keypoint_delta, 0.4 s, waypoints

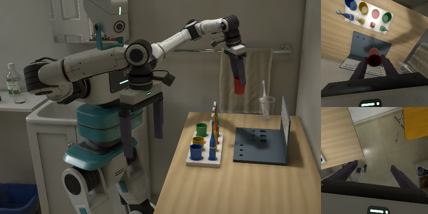R -63 471 977, 0 100 0, -58 0 -82, 128. L 335 499 1643, 20 98 5, -25 0 97, 53. Base. Camera 816, -1 35 94, 100 4 0

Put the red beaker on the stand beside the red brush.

R500500500500500500500500500 L362535489472499501511500528 B500500500
